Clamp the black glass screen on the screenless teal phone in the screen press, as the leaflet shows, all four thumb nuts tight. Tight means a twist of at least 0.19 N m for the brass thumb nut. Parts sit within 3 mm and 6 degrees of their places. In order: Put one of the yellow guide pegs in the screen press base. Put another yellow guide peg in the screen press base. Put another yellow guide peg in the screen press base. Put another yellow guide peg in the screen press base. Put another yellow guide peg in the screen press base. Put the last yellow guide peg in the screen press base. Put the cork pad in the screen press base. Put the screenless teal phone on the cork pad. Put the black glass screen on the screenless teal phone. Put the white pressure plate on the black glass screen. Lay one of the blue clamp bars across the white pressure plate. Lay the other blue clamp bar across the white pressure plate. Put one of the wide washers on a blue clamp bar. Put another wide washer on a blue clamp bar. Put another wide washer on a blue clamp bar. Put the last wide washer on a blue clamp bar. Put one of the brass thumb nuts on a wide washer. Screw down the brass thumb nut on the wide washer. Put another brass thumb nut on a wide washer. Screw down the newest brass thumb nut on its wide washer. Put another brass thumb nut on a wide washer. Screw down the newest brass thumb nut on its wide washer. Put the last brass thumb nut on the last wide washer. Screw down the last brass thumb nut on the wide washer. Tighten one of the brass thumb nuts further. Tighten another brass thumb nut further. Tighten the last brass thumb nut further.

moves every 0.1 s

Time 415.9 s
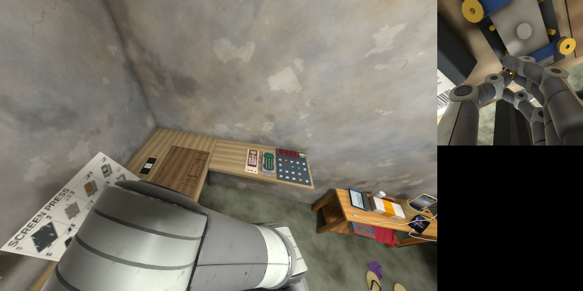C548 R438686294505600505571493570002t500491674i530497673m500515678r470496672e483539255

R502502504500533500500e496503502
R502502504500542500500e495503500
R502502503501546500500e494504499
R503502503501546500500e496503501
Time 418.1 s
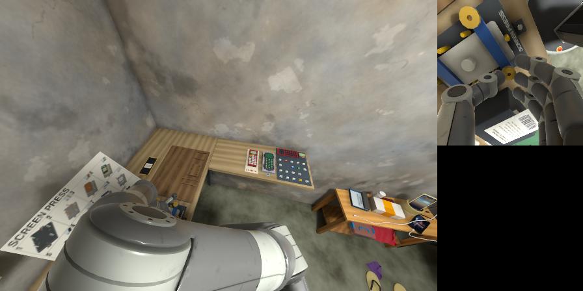C548 R438685295505600494569492428013t500480676i530516678m500516678r470516678e479542250

R500500500500460500500t500501500
R500500500501449500500
R500500500501445500500
R501499500500445500500
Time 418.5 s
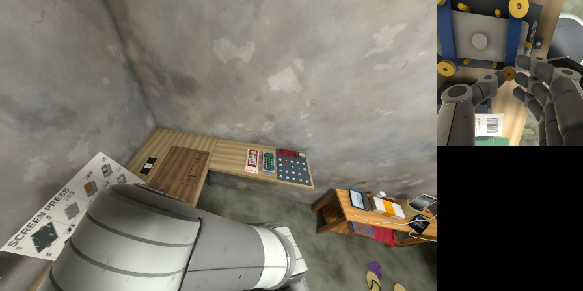C548 R438685295507600499599493486013t500481676i530516678m500517678r470516678e481540255

R501500500500444500500
R500500500500444500500
R500500499500444500500
R500500499500446500500
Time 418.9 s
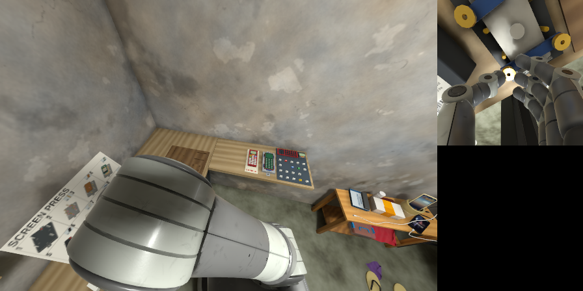C548 R438685295505600506566492574012t500481676i530516678m500517678r470516678e485537261

R501501500500457500500
R500502500500470500500t500504500i500496500m500496500r500495500
R500502500500485500500t500505500i500495500
R500502500i500495500m500495500r500494500
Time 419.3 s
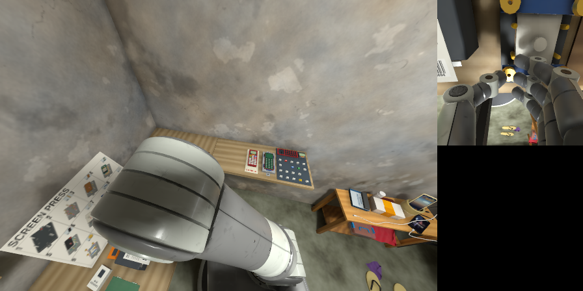C548 R438686295502600508524492597008t500483676i530514678m500514678r470513678e487536265

R501502501500502500500t500505500i500495500m500495500r500494500
R501502501500503500500t500505500i500495500m500499500r500495500
R501502501500504500500t500506500m500501500
R501502501500506500500t500506500i500497500
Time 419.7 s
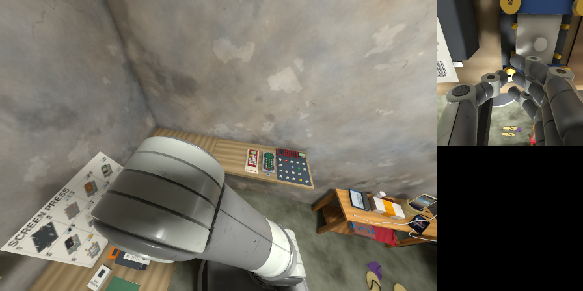C548 R438686295501600507526493596005t500485677i530509678m500513679r470508678e487536265

R501502502500509500500t500506498i500498499m500496499r500497499
R501502502500513500500t500514493i500494497m500490497r500493497
R501503502501520499500t500522488i500490495m500486495r500489495
R501503501501524499500t500522488i500490495m500485494r500489495
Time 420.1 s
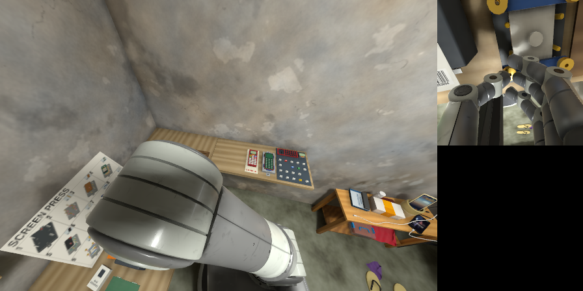C548 R438686295502600506541493591002t500489676i530504677m500514679r470503677e486536263

R501502502500521500500
R501502503500516500500r500497498
R501503503500510500500
hold
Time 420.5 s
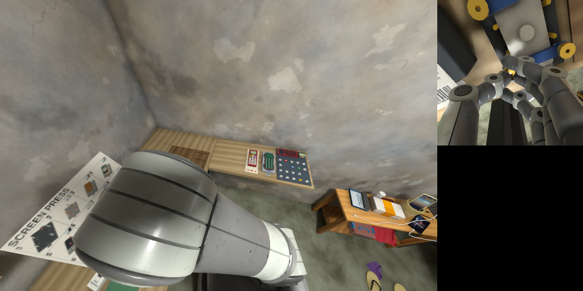C548 R438686295504600506563493577003t500490675i530496673m500516679r470494672e485537262

hold
R502503503501504500500
R502503503501506500500
R502503503500509500500
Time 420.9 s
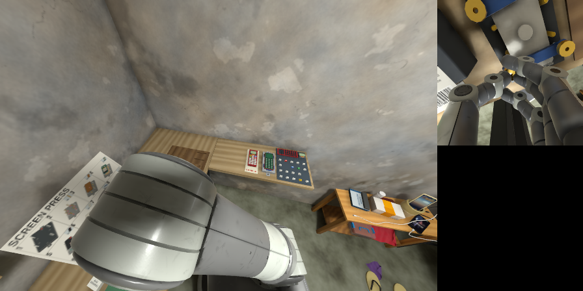C548 R438686295504600506565493575003t500490675i530496672m500516679r470494672e485537261

R502503503500511499500
R502503503500510499500
R502503503500507500500
hold
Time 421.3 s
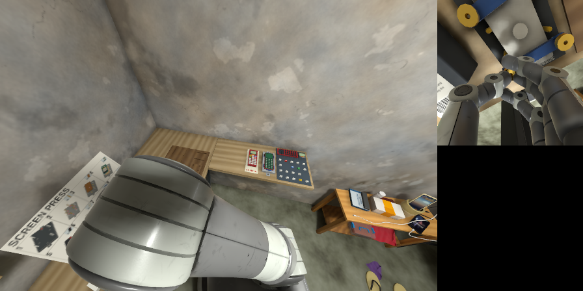C548 R438686295505600505574493567002t500490675i530496672m500515679r470494672e484537261

hold
R503502502500504500500
R503502502500507500500
R502503502500509499500
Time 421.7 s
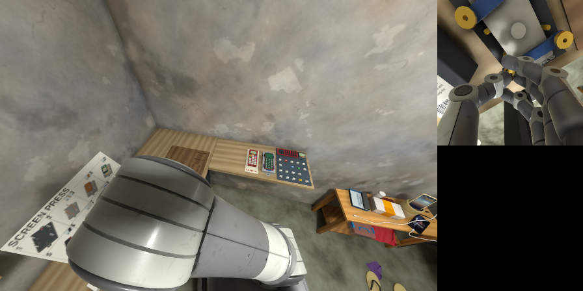C548 R438686295505600504577493563002t500490675i530496672m500515679r470494672e484537261

R502503503500510499500
R503502503500509500500
R503502502501507500500
R503502502501505500500
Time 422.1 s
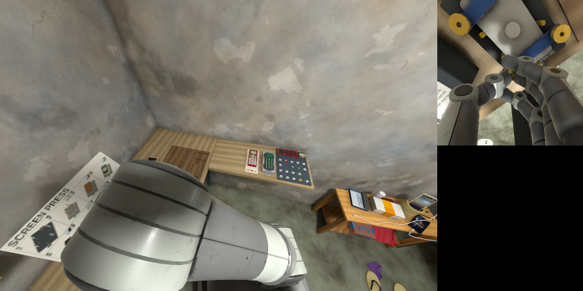C548 R438686295506600504584493554001t500490675i530496672m500515679r470494672e484538259

hold
hold
R503502502500503499500
R503502502500506499500
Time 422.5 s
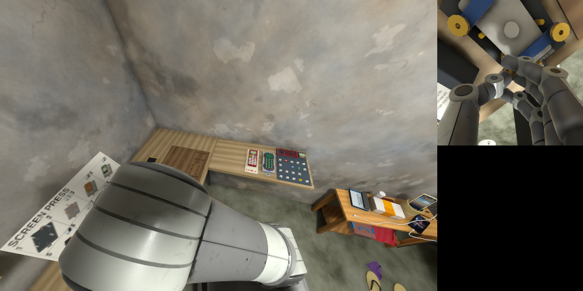C548 R438686295506600504585493552001t500490675i530496672m500515679r470494672e483538259

R503502502500509500500
R503502502500510500500
R503502502500509499500
R503503502500508499500
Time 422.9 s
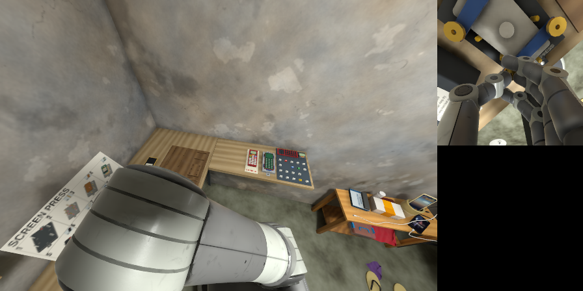C548 R438686295507600503590493543002t500490675i530496672m500515679r470494672e483538259

hold
hold
R503502502
R503501502t500513493i500505502m500487495r500506502
R503500502t500501498i500514504m500495497r500515504
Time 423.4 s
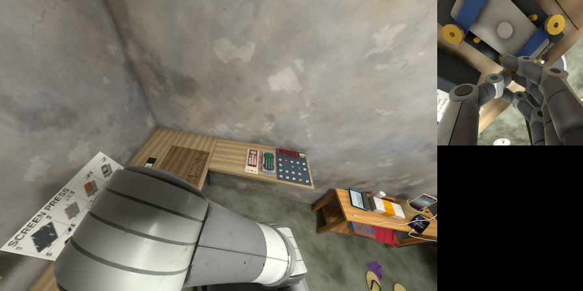C548 R438686295507600503591493540002t500490675i530497673m500515679r470495673e483538259

Rt500492501i500519506m500501499r500520506
R503499502t500491501i500516504m500502499r500517504
R501497501t500491501
R500491500t500495501
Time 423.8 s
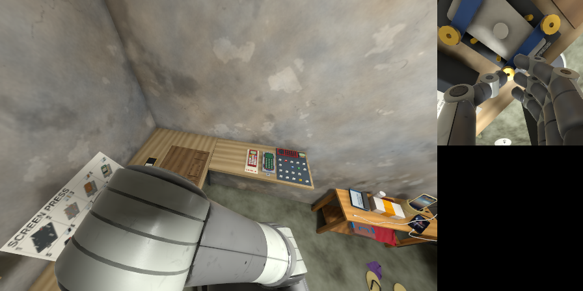C548 R438685295507600503592492539010t500482676i530515678m500516678r470515678e483538258

R498485500t500499500
R490484502500497500500
R478488505500492500500
R464494508500487500500
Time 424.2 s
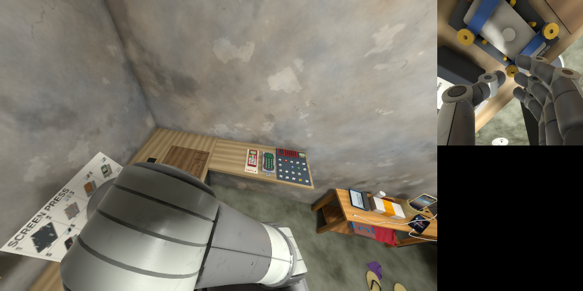C548 R433679296506600503590493544013t500481676i530516678m500517678r470517678e485537258

R456500511500483500500
R458507510500484500500
R466512508500488500500
R479513504500493501500
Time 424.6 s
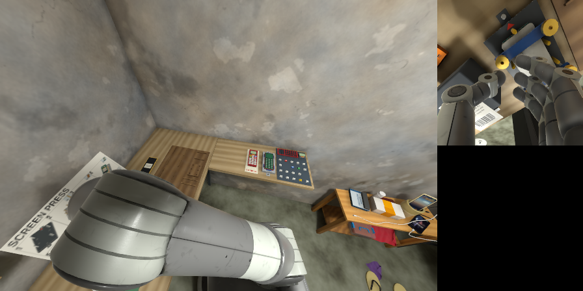C548 R416681300507600505577492563013t500481676i530516678m500517678r470517678e474545261

R490513502500496501500
R497510501
R499506500t500504500i500496500m500495500r500496500
R500503500500501501500t500505500i500495500r500495500
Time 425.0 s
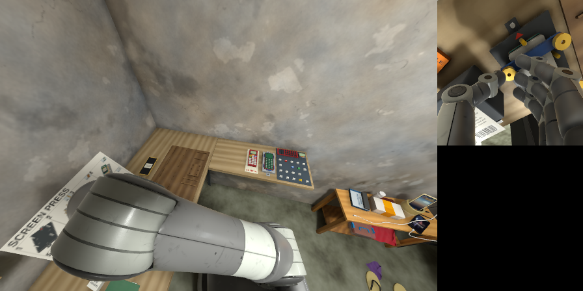C548 R413686301506600505575492566011t500481676i530516678m500516678r470516678e471548262

R501502500500502501500i500495500m500495500
R501501500500502500500t500505500i500495500m500499500r500495500
R501502500500502500500t500506500i500495500r500495500
R501502500500504500500i500495500r500495500
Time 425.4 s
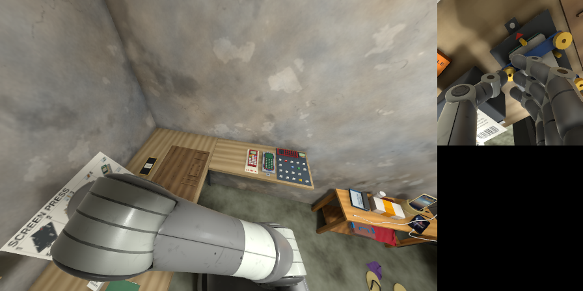C548 R412686301505600505577493564007t500485676i530510678m500515679r470510678e471548262

R502502501500506500500t500506499
R502502501500510499500t500509495i500496498m500493497r500497498
R502502501500517499500t500518491i500493496m500488495r500493496
R501503501500526500500t500523487i500490494m500484493r500490494
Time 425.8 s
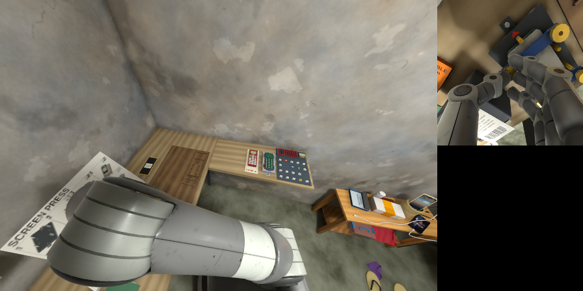C548 R412686300506600503586493550003t500489675i530504677m500515679r470505676e470549261

R501502501501532500500r500492496
R502502502500528499500i500495498
R503502501500521499500t500520489
R503502502500512500500
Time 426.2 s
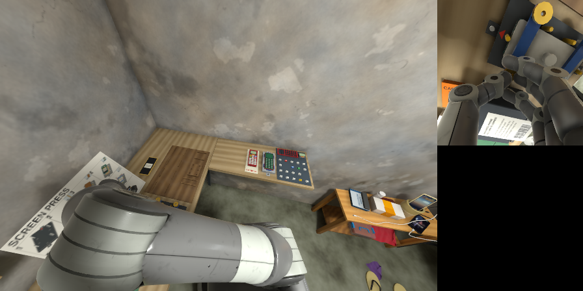C548 R412686300507600501598493516001t500491674i530497673m500516679r470498672e468551258

R503502501
hold
hold
R503502501500503499500
